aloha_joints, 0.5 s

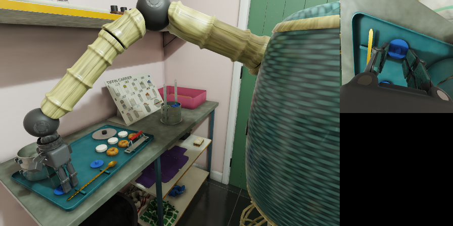R joints 118 -16 36 78 -36 -50 147, 744 233 31, 0 -5 -100, 100 0 0, 45. Torso joints 610. Base. Camera 192 504 471, 42 -83 -37, -90 -44 -3
[2.062, -0.280, 0.634, 1.359, -0.635, -0.871, 2.574, 0.40, 0.610, 0.000, 0.000, 0.000]

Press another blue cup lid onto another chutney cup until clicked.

[2.061, -0.280, 0.634, 1.359, -0.634, -0.871, 2.573, 0.07, 0.610, 0.000, 0.000, 0.000]
